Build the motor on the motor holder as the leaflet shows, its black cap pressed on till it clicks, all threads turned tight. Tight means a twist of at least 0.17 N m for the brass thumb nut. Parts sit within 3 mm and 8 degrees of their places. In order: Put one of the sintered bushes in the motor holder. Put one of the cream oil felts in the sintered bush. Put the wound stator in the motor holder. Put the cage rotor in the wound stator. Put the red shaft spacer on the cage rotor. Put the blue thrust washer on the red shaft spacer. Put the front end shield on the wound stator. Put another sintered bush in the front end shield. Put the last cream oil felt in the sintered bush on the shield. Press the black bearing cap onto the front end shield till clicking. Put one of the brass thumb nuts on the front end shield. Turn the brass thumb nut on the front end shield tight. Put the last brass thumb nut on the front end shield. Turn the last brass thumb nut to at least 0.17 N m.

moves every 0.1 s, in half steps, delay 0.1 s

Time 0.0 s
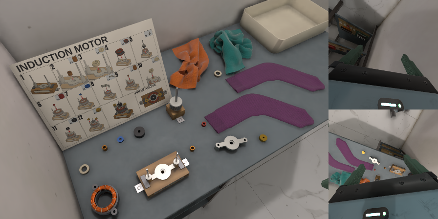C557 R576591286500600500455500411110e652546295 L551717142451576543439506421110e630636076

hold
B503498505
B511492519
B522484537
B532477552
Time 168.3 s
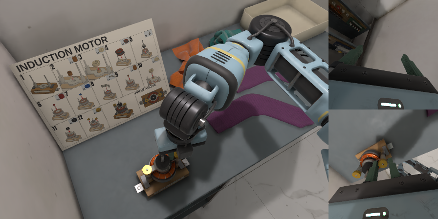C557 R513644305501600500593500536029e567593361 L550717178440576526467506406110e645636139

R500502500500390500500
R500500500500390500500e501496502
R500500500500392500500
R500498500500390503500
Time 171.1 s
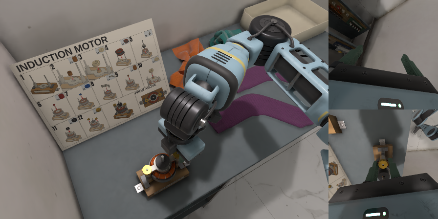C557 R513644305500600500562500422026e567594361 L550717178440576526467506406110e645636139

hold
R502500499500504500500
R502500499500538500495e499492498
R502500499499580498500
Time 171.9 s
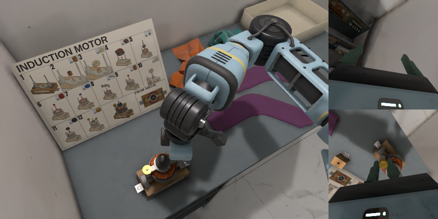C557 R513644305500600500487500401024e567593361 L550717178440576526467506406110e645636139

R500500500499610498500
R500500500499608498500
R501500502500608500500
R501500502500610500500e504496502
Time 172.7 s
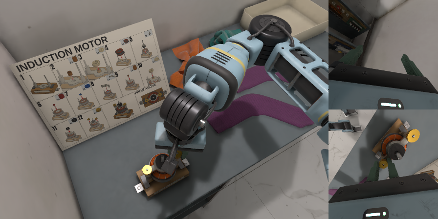C557 R513644305500600500402500518024e567593361 L550717178440576526467506406110e645636139

R503500503499610498500
R504500502500610497500
R504500502500610497500
R504500502500610497500
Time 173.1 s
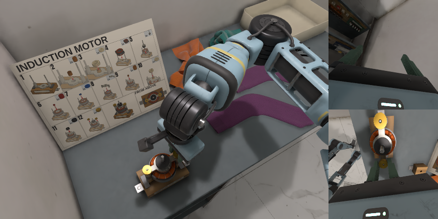C557 R513644305500600500446500584024e567593361 L550717178440576526467506406110e645636139

R504500502499608498500e503494500
R503500500499610498500
R504500499499610498500
R504500499499610498500
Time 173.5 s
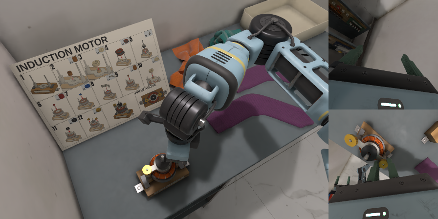C557 R513644305499600500525500597024e567593361 L550717178440576526467506406110e645636139

R504500499499608498500
R504500499499610498500e500496500
R504500499497610497500
R504500499497610497500
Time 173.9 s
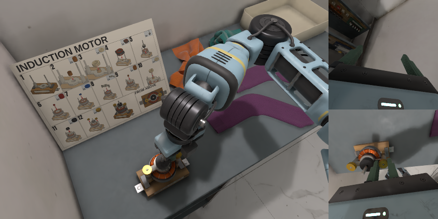C557 R513644306499600500587500549024e567593361 L550717178440576526467506406110e645636139

R503500497499610498500
R503500497499606498500e500496500
R502500499499572498500
R502500499499530498500
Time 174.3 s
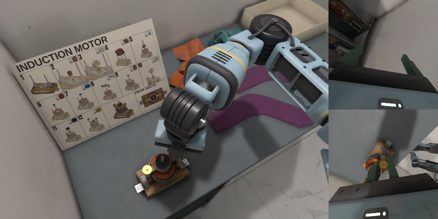C557 R513644306499600500596501474024e567593361 L550717178440576526467506406110e645636139

hold
hold
R502500499499500498510
R502500499499500498505
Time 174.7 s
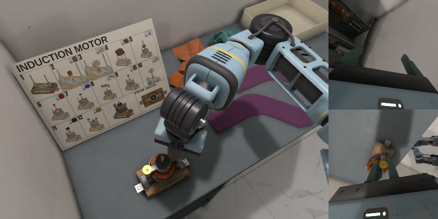C557 R513644306500600500595500467024e567593361 L550717178440576526467506406110e645636139

R500500500500496500500
R500500500500462500500
R500500500500420500500
R500500500501396502500
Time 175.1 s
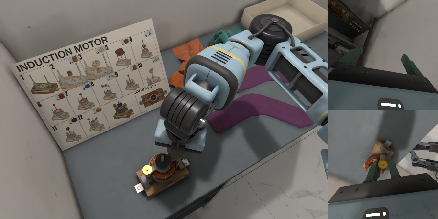C557 R513644305500600500599500486029e567593361 L550717178440576526467506406110e645636139

R500500500501392502500e500496500
R500500500500392500500
R500500500500390500500
R500502500501390502500
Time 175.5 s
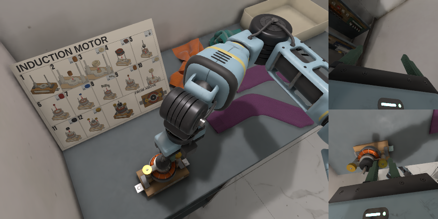C557 R513644305501600500579500562029e567593361 L550717178440576526467506406110e645636139

R500500500501390502500e501496502
R500498500500390500500
R500498500500392500500
R500500500500390500500
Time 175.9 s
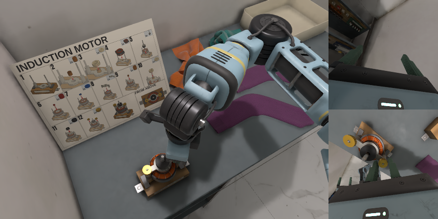C557 R513644305500600500508500600029e567593361 L550717178440576526467506406110e645636139

R500502500500390500500
R500500500498390501500e504496502
R500500500500392503500
R500500500501392502500
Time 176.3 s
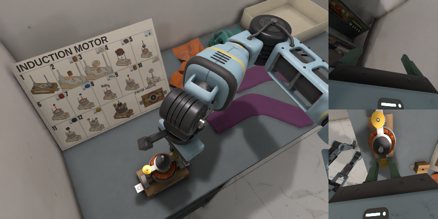C557 R513644305500600500433500574029e567593361 L550716178440576526467506406110e645636139

R500500500500392500500
R498498501500392500500e501496502
R500500500500390500500
R500500500501390502500
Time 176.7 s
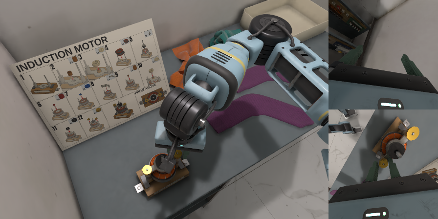C557 R513644306500600500400500503029e567593361 L550717178440576526467506406110e645636139

R500500500501390502500
R500500500500390500500e501496502
R500500500500392500500
R500500500500392500500
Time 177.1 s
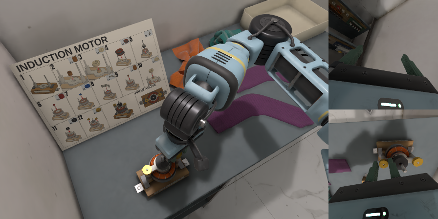C557 R513644305500600500430500429029e567593361 L550717178440576526467506406110e645636139

R500500500500390500500
R500500500500390500500e500498500
R500500500501390502500
R500500500501392502500
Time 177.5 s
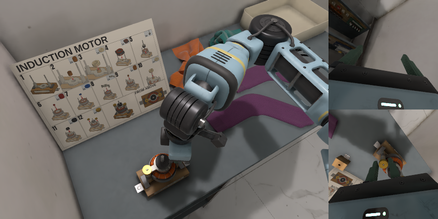C557 R513644305500600500504500400029e567593361 L550716178440576526467506406110e645636139

R500502500500394500500
R500500500500426500500
R500500500500470500500
Re501492502
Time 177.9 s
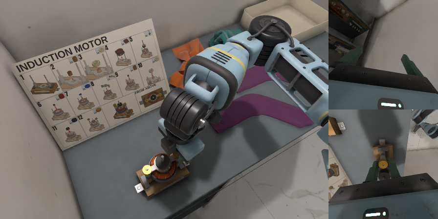C557 R513644305500600500562500421029e567594361 L550717178440576526467506406110e645636139

R500500500500500500492
hold
hold
hold
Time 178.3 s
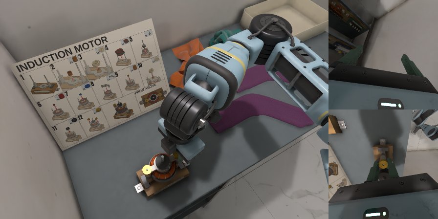C557 R513644306500600500562500422024e567593361 L550717178440576526467506406110e645636139

R502500499500504500500
R502500499500538500495
R502500499500580500500
R500500500500604500500
R500500500499608498500
